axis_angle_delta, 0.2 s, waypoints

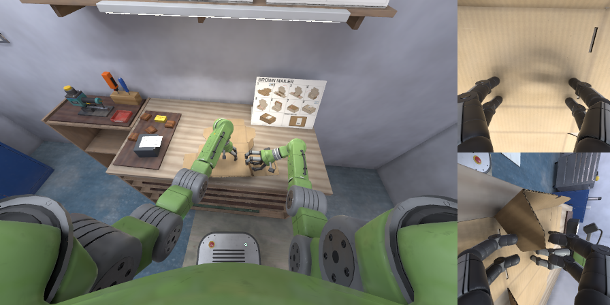R 487 -97 59, -1 83 -56, -1 56 83, 44, tips 19 -30 130, 18 30 131, -18 30 131, -18 -30 131. L 557 31 15, 1 0 -100, -1 100 0, 112, tips 19 64 146, 18 -64 146, -18 -63 146, -18 65 145. Base. Head 0 57. Camera 74 9 780, 56 0 -83, 0 -100 1

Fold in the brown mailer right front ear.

right position: 0.2 0.0 -0.2; rotation: -0.20 0.98 -0.01 0.2; gripper: 4.5; thumb: 0.0 0.0 0.0; index: 0.0 -0.1 0.1; middle: 0.0 0.0 0.0; ring: 0.0 0.0 0.0
left position: -0.4 0.3 -2.2; rotation: 0.27 0.83 -0.50 0.7; gripper: 10.8; thumb: -0.1 -0.3 0.1; index: 0.0 0.1 0.1; middle: 0.0 0.1 0.1; ring: 0.0 -0.4 0.1
base: 0.0 0.0 0.0
head: 0.0 -0.1
